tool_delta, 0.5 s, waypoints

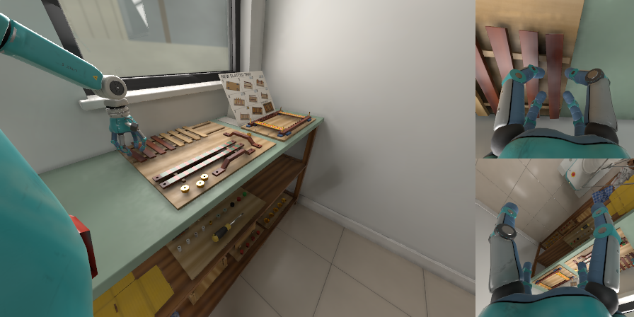R 291 -63 144, 0 100 0, -74 0 67, 126, tips 0 -73 123, 72 0 123, 0 72 123, -72 0 123. L -396 285 525, -1 100 -1, 15 -1 -99, 45, tips 0 30 123, 29 0 123, 0 -29 123, -29 0 123. Base. Head 42 32. Camera 331, 0 53 85, 100 0 0

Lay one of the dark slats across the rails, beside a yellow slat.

R500500500 L498498516500500501501t500500500i500500500m500500500r500500500 B500500500
